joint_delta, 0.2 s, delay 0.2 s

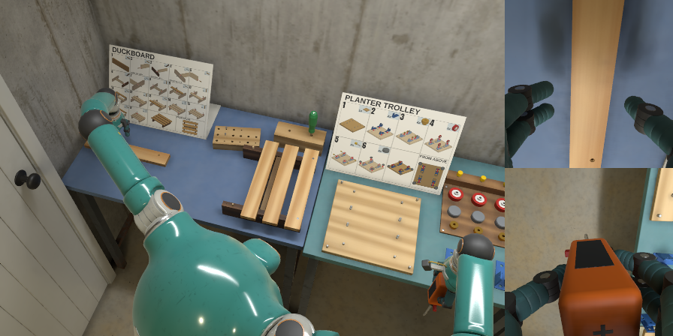R joints 100 90 -85 99 109 -92 -5, 423 -390 282, -2 1 -100, 83 56 -1, 35, tips 0 -23 143, 12 29 147, -12 29 147. L joints 50 106 -101 60 -37 55 -24, 189 776 70, 1 0 -100, 86 51 1, 66, tips 0 42 146, 12 -40 147, -12 -41 146. Torso joints 489. Base. Camera -251 -398 1483, 40 43 -81, 72 -69 -1

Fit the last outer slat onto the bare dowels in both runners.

R500499500499500499500485t500536480i500469489m500468488 L492490497498505489499501i500500500m500500500 B500500500
